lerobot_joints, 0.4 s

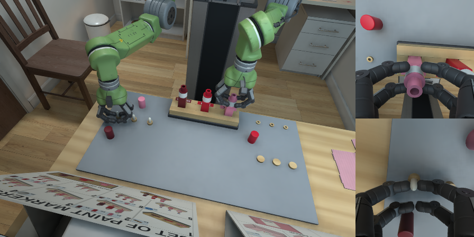R joints 15 9 2 85 146 111 23, 487 -298 759, 8 2 -100, -27 96 -1, 7, tips 18 -12 130, 18 10 131, -18 8 129, -18 -9 129. L joints -20 -33 60 75 135 126 -111, 382 85 838, 0 0 -100, 5 -100 0, 15, tips 18 16 131, 18 -15 131, -18 -15 131, -18 14 131. Torso joints 754. Base. Camera 913 -11 1326, -65 -11 -76, -21 98 4
{"right_j1.pos": 15.2, "right_j2.pos": 8.6, "right_j3.pos": 1.9, "right_j4.pos": 85.2, "right_j5.pos": 145.8, "right_j6.pos": 111.4, "right_j7.pos": 23.3, "right_grip.pos": 5, "right_thumb_x.pos": 18.2, "right_thumb_y.pos": -12.3, "right_thumb_z.pos": 130.3, "right_index_x.pos": 18.4, "right_index_y.pos": 10.4, "right_index_z.pos": 130.7, "right_middle_x.pos": -18.4, "right_middle_y.pos": 8.3, "right_middle_z.pos": 129.5, "right_ring_x.pos": -18.4, "right_ring_y.pos": -8.7, "right_ring_z.pos": 129.0, "left_j1.pos": -20.5, "left_j2.pos": -33.5, "left_j3.pos": 59.8, "left_j4.pos": 75.0, "left_j5.pos": 135.3, "left_j6.pos": 126.3, "left_j7.pos": -111.1, "left_grip.pos": 12, "left_thumb_x.pos": 18.4, "left_thumb_y.pos": 15.9, "left_thumb_z.pos": 130.7, "left_index_x.pos": 18.4, "left_index_y.pos": -14.8, "left_index_z.pos": 130.6, "left_middle_x.pos": -18.4, "left_middle_y.pos": -14.6, "left_middle_z.pos": 130.6, "left_ring_x.pos": -18.4, "left_ring_y.pos": 13.9, "left_ring_z.pos": 130.7, "t1.pos": 754.4, "forward.pos": 0.0, "left.pos": 0.0, "turn_left.pos": 0.0}

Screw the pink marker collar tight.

{"right_j1.pos": 15.2, "right_j2.pos": 8.6, "right_j3.pos": 1.9, "right_j4.pos": 85.3, "right_j5.pos": 145.8, "right_j6.pos": 111.4, "right_j7.pos": 23.3, "right_grip.pos": 2, "right_thumb_x.pos": 18.2, "right_thumb_y.pos": -10.9, "right_thumb_z.pos": 129.6, "right_index_x.pos": 18.4, "right_index_y.pos": 8.2, "right_index_z.pos": 130.3, "right_middle_x.pos": -18.4, "right_middle_y.pos": 8.2, "right_middle_z.pos": 129.5, "right_ring_x.pos": -18.4, "right_ring_y.pos": -8.6, "right_ring_z.pos": 129.1, "left_j1.pos": -20.4, "left_j2.pos": -29.3, "left_j3.pos": 51.5, "left_j4.pos": 81.6, "left_j5.pos": 132.7, "left_j6.pos": 130.5, "left_j7.pos": -56.9, "left_grip.pos": 18, "left_thumb_x.pos": 18.4, "left_thumb_y.pos": 18.6, "left_thumb_z.pos": 130.7, "left_index_x.pos": 18.4, "left_index_y.pos": -19.9, "left_index_z.pos": 130.6, "left_middle_x.pos": -18.4, "left_middle_y.pos": -19.7, "left_middle_z.pos": 130.6, "left_ring_x.pos": -18.4, "left_ring_y.pos": 19.5, "left_ring_z.pos": 130.7, "t1.pos": 754.4, "forward.pos": 0.0, "left.pos": -0.1, "turn_left.pos": 0.0}
